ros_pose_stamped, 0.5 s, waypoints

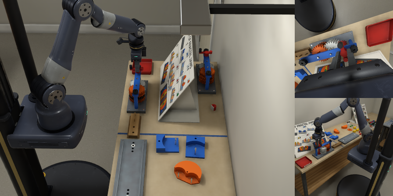R 402 315 939, 0 0 -100, 1 100 0, 22. Base. Camera 527 -1120 2022, -4 75 -67, 100 4 -2
pose: {position: {x: 0.4020, y: 0.3155, z: 0.9385}, orientation: {x: -0.007, y: -1.000, z: -0.001, w: 0.002}}
gripper: {position: 0.0225}
base: {forward: 0.0000, left: 0.0000, turn_left: 0.000}

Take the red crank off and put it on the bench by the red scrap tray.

pose: {position: {x: 0.4020, y: 0.3155, z: 0.9408}, orientation: {x: -0.257, y: -0.966, z: -0.003, w: 0.003}}
gripper: {position: 0.0118}
base: {forward: 0.0001, left: 0.0000, turn_left: 0.000}
